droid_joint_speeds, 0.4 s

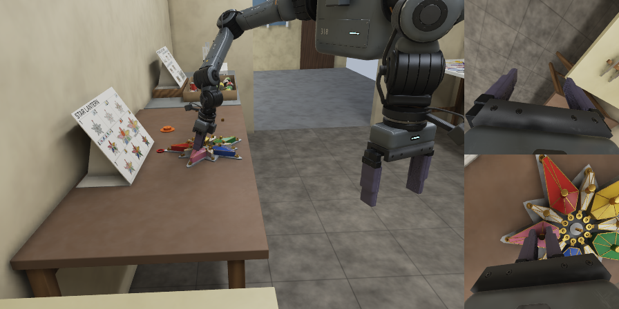R joints 71 61 -113 103 -47 -36 -15, 427 -400 50, 26 -22 -94, -64 -76 0, 20. L joints -4 108 -17 129 -62 1 37, 300 450 244, 0 0 -100, 100 0 0, 94. Torso joints 665. Base. Camera 742 837 545, -32 -86 -39, -93 36 -4

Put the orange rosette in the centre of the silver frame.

[0.03, 0.03, 0.02, 0.04, -0.05, 0.00, 0.02, 0.70, 0.00, 0.00, 0.00, 0.00, 0.00, 0.00, 0.00, 0.00, 0.000, 0.000, 0.000, 0.000]
